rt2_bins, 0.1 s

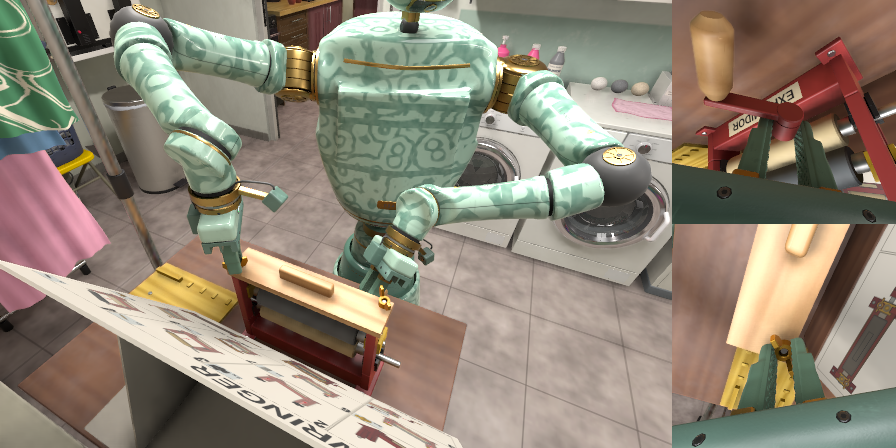R 490 -268 206, 0 1 -100, 97 24 0, 15. L 457 -51 88, 48 -44 -76, 87 36 34, 22. Base. Camera 868 -64 619, -77 -8 -64, -11 99 1

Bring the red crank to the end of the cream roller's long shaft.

0 128 128 128 128 128 128 255 135 141 134 130 103 116 255 128 128 128
